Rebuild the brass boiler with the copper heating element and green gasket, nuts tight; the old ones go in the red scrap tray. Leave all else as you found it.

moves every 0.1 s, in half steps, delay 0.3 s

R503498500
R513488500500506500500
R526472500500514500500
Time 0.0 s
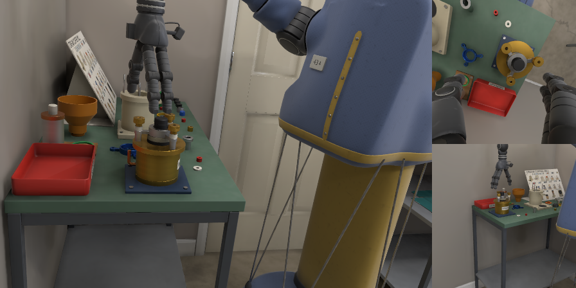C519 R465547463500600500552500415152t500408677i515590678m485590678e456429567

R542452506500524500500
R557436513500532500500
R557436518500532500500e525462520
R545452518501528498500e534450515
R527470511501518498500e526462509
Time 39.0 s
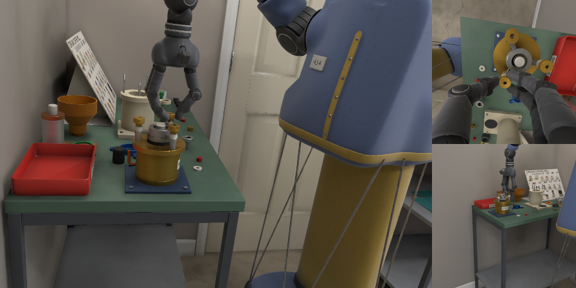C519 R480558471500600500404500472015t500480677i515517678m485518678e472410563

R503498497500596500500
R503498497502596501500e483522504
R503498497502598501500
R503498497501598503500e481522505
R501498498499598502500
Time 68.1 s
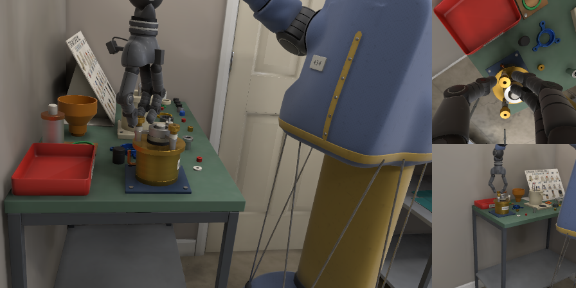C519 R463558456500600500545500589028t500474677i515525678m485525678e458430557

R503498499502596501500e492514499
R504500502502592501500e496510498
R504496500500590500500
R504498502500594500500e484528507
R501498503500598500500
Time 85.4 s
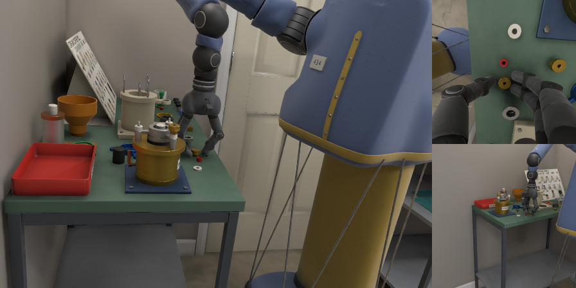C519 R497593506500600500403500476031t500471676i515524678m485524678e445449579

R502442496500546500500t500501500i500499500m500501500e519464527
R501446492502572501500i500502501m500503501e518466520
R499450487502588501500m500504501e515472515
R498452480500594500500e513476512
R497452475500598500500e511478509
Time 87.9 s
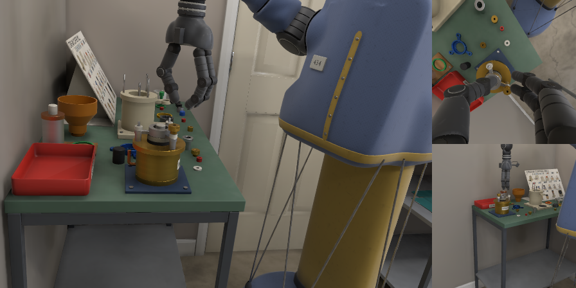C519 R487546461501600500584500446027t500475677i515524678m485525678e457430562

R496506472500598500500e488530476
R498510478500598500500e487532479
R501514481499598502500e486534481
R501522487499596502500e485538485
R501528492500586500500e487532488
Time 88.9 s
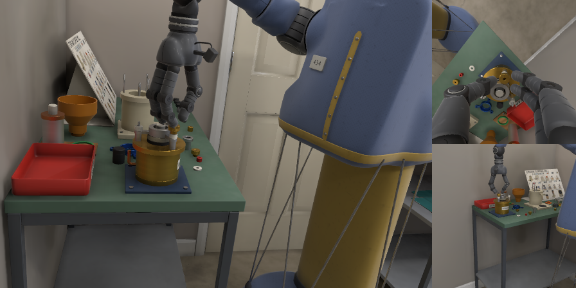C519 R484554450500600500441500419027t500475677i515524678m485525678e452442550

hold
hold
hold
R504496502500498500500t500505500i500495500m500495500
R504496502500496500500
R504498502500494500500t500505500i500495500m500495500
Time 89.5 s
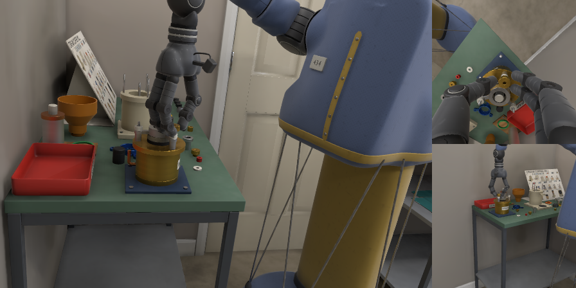C519 R484559450500600500442500419027t500475677i515524678m485525678e453443549

R504498500500490500500t500505500i500494500m500495500
R503498499500478500500t500501500i500498500m500495500
R503498499500464500500t500503499i500497499m500498499
R502498501500438500500t500508496i500494497m500495497e507486499
R502498501500416500500t500512495i500492497m500493497
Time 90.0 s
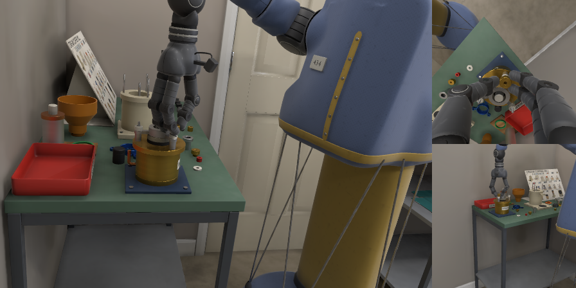C519 R485558450500600500447500415017t500480677i515519679m485519679e453442550

R503496499500406500500t500510496e512480498
R501496498500402500500t500510496i500492497m500493498
R501496498500402500500t500511496i500492497m500492497e514478497
R503496499500400500500
R503496499500402500500e514476497
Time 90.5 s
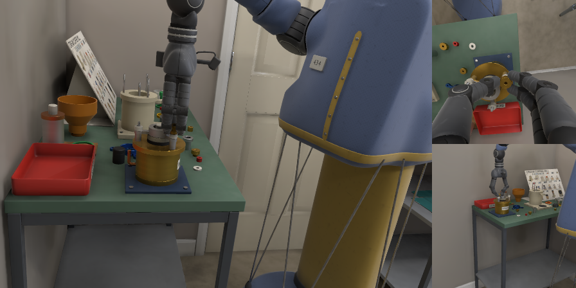C519 R484559450500600500513500401013t500482676i515517678m485517677e455438549

R503496497498402499500
R503496497498402499500e514478497
R503496497500400500500
R505496498500402500500e518476492
R505496498500402500500
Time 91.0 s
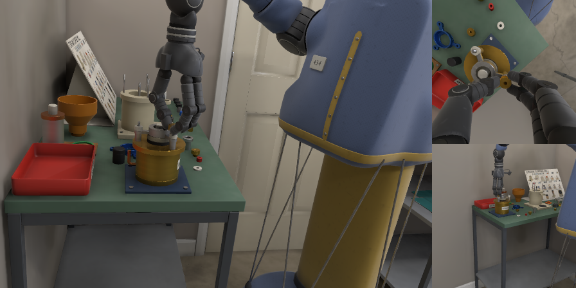C519 R484559450500600500587500451012t500482676i515516677m485516677e459432548

R504496500500404500500e519476495
R504496500500402500500
R506496500500402500500e519476495
R506496500498402499500
R506496500501402498500e520476493
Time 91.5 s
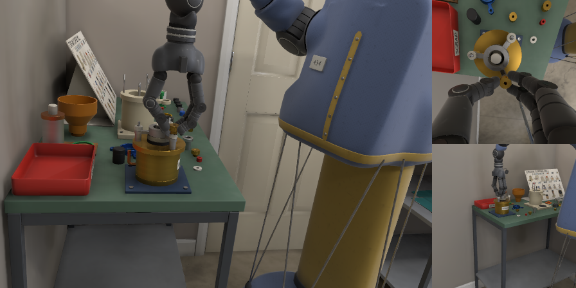C519 R484558449500600500592500539012t500482676i515516677m485516677e464424547

R506496502501402498500
R506496500500402500500e523474490
R506496502500402500500
R506496502500400500500e525474491
R505496504500398500500
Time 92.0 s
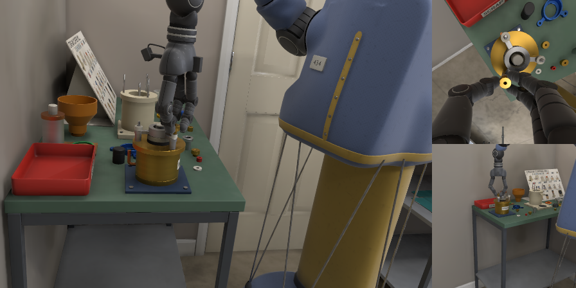C519 R484558449500600500526500597012t500482676i515516677m485516677e470418545

R505496504500398500500e530474491
R503496503501400498500
R503496503501398498500e531476489
R503496503500398500500
R503496503500398500500
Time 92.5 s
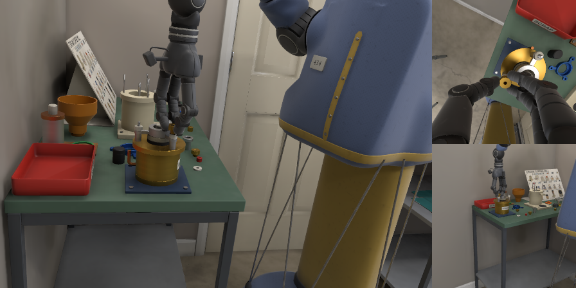C519 R485558449500600500437500577012t500482676i515516677m485516677e478410542

R502496505500398500500e532476485
R500496504500398500500
R501496503500422500500
R501496503500462500500
R501496503500490500500
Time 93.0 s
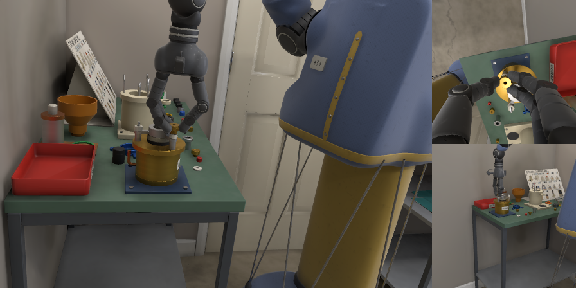C519 R485558450500600500400500493012t500482676i515516677m485516677e488403539

hold
hold
R503498499500500500500
hold
hold
hold
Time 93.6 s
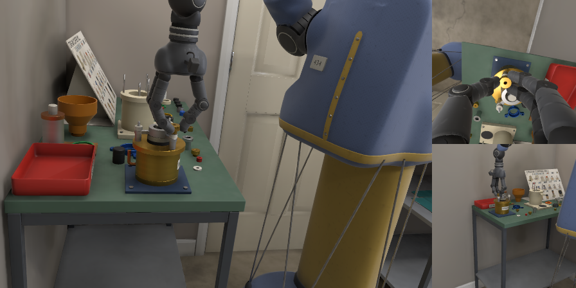C519 R485558450500600500406500466012t500482676i515516677m485516677e491400537

hold
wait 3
R502496501500502500500t500509496i500495498m500496498e488510504
R502496501500506500500t500503499i500498500m500499500e477516510
R502496501500516500500t500499500i500501500m500501500e465524512
R502496501502530501500t500498500i500502500m500502500
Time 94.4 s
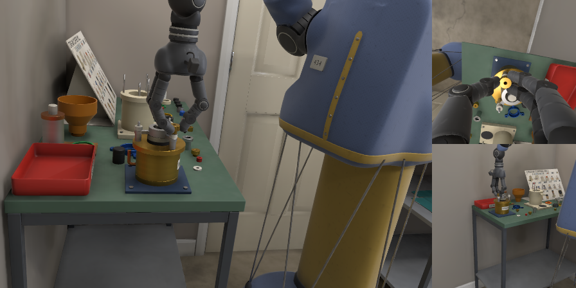C519 R485558450500600500406500466012t500482676i515516677m485516677e491401537

R503498499502558501500t500497500i500504500m500503500
R503498499499584502500t500496500i500505500m500504500
R503498499499596502500t500495500i500506500m500505500
R503498499502598501500
R502498494502598501500e470530505
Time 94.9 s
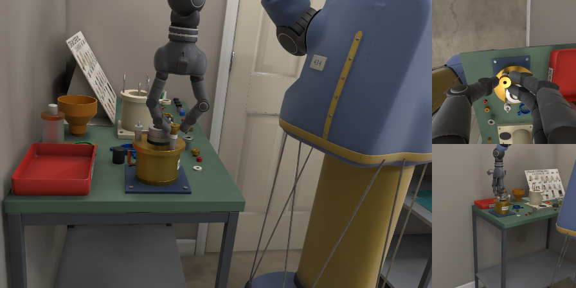C519 R485558450500600500400500500019t500478676i515520678m485519677e484405540

R504498495500600500500
R503498499499600502500e471528508
R502498501502598501500
R503498499502598501500
R501498498500600500500m500501500e474532506
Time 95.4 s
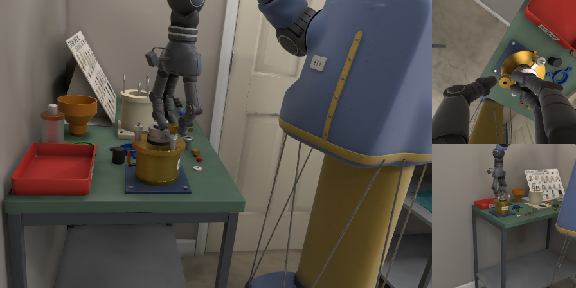C519 R485558449500600500440500580028t500474676i515525678m485524677e475413544

R501498498499600502500
R502498501502598501500
R503498499502598501500e475530503
R503498499500598500500
R502498501502600501500e479528504
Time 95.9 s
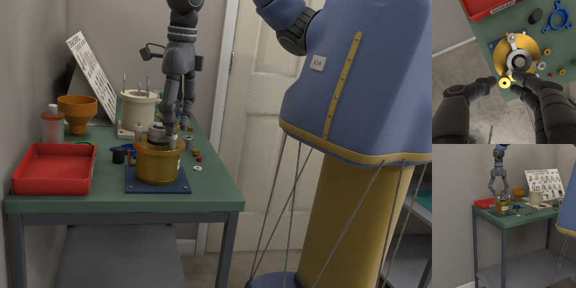C519 R484558449500600500528500596028t500474676i515525678m485524677e468420546

R502498501502600501500
R503498499501600503500e480528502
R502498501499600502500
R504498502500598500500e481528505
R504500502500598500500
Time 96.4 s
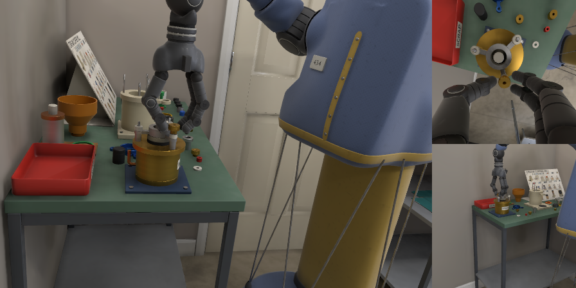C519 R484558450500600500594500535028t500474676i515525678m485525677e462427548

R504498500502598501500e487520499
R504498500502592501500e496508498
R504498502502588501500
R504498502500592500500e488520504
R504498500500596500500
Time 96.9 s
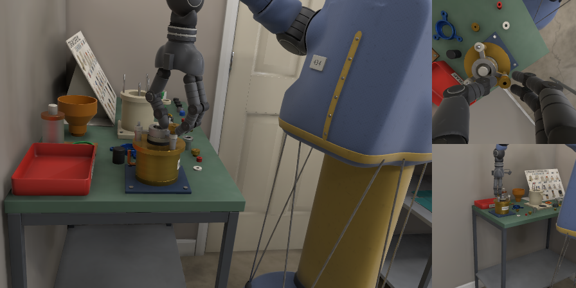C519 R484558450500600500585500447028t500474676i515525678m485525677e457434549

R504496500500598500500
R504498500502596501500e485526500
R504498500502590501500
R505498498499556502500
R503498499499520502500
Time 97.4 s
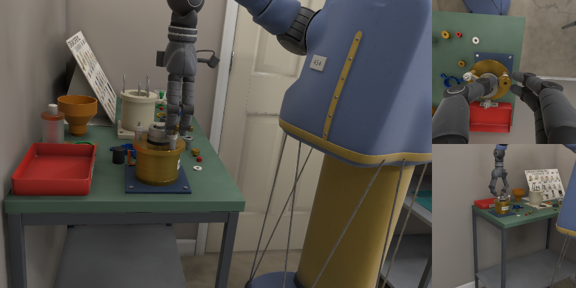C519 R484558450501600500513500401028t500474676i515525678m485525677e455439550

hold
R504498500
Rt500504500i500496500m500497500
R503498499500498500500
R503498499500496500500t500504500i500496500m500496500
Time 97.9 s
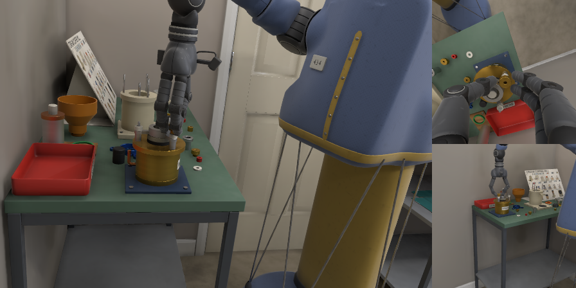C519 R484558450500600500480500402028t500474676i515525678m485525677e453441549

R503498499500494500500t500504500i500496500m500496500
R503498499500490500500t500504500i500496500
R503498499500478500500t500499500i500496500m500496500e504494502
R503498499500464500500t500499500i500496500m500500501
R503498499500438500500t500503499i500499500
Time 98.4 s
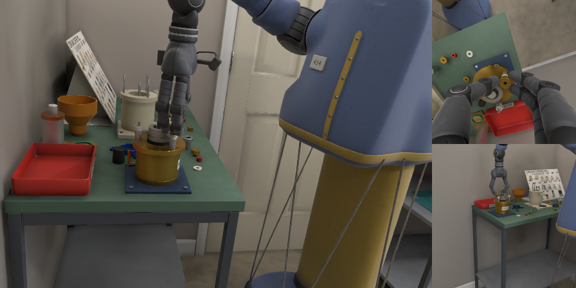C519 R484558450500600500483500401019t500479677i515520678m485520677e453441549

R502498501500414500500t500508498i500496499m500497499e509482499
R500496500500404500500t500512496i500494497m500493497
R501496498500402500500t500511496i500493497m500492497e513476499
R502496496500404500500t500511496i500492497m500492497
R503494497500402500500t500511496e514478497
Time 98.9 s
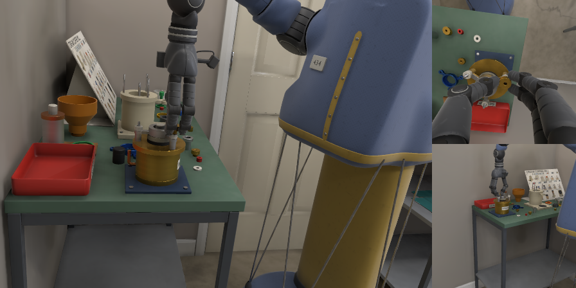C519 R484558450500600500537500407014t500481676i515517678m485519678e455438549

R503496497498402499500
R503496497498402499500e516476498
R503496497500402500500
R506496496500400500500
R505496498500402500500e518478494
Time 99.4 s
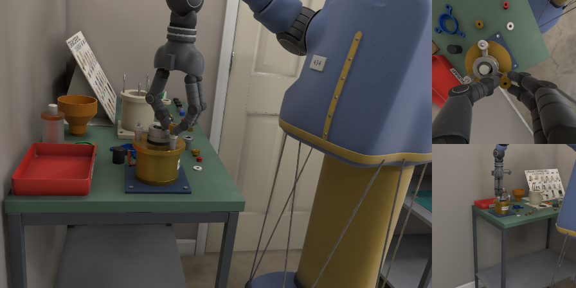C519 R484558450500600500596500472012t500481676i515515677m485517677e459432548

R505496498500402500500
R507496499500402500500e520476493
R507496499499402497500
R507496499499402497500e520476493
R506496500500402500500
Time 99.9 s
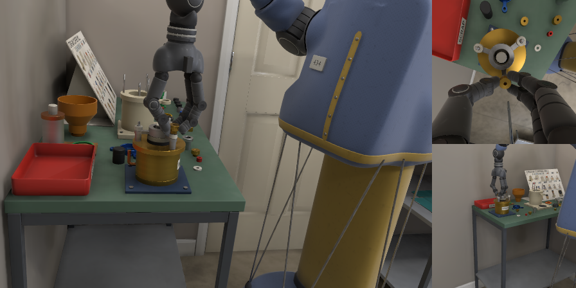C519 R484558449500600500581500559012t500481676i515515677m485517677e465424546

R508496501500402500500
R508496501500402500500e523476492
R506496502500402500500e525474491
R507496503500400500500
R507496503501400498500e525476491
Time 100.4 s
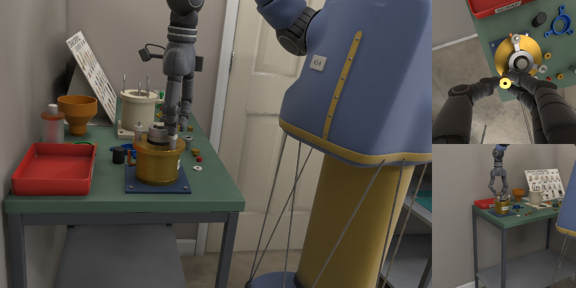C519 R484558449500600500502500600012t500481676i515515677m485517677e471417544

R505496504501400498500e528474490
R505496504500398500500
R505496504500398500500t500512495m500495498e530476491
R504496506500396500500
R502496505501396498500e531476489
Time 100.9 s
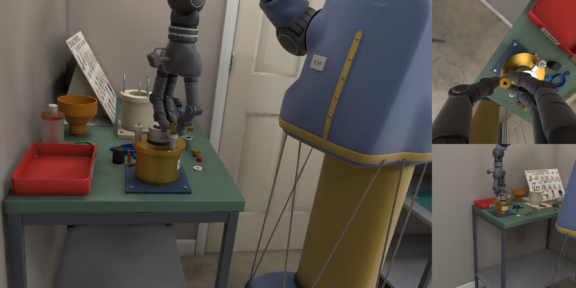C519 R485558449500600500421500561012t500481676i515515677m485517677e479409542

R502496505501398498500
R501496503500430500500
R501496503500468500500
hold
hold
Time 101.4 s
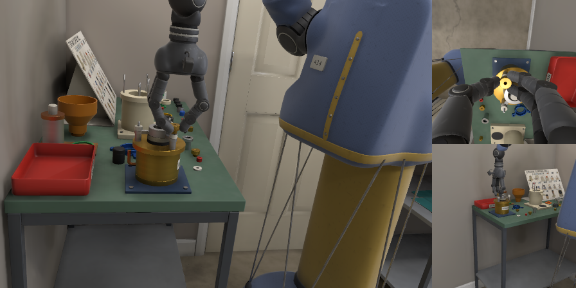C519 R485558450500600500404500473012t500482676i515516677m485517677e488402538

R503498499500500500500
hold
hold
hold
hold
